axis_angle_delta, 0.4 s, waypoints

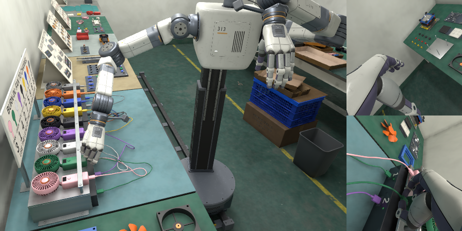R 531 -567 94, 15 -36 -92, 97 21 8, 3, tips 19 33 107, 19 56 108, 7 46 62, -10 43 56, -22 42 51. L 607 -16 498, 0 0 -100, -100 0 0, 96, tips 15 12 123, 21 -106 124, 4 -106 125, -13 -107 122, -28 -104 102. Base. Camera 1286 -320 791, -84 6 -54, 4 100 5

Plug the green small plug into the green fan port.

right position: 0.0 0.1 0.0; rotation: -0.26 0.51 0.82 2.6; gripper: 0.0; thumb: -0.2 0.4 -0.3; index: 0.1 -0.9 -0.6; middle: 0.0 0.0 0.0; ring: 0.0 0.0 0.0; little: 0.1 -0.1 0.0
left position: 0.0 0.1 0.0
base: 0.0 0.0 0.0
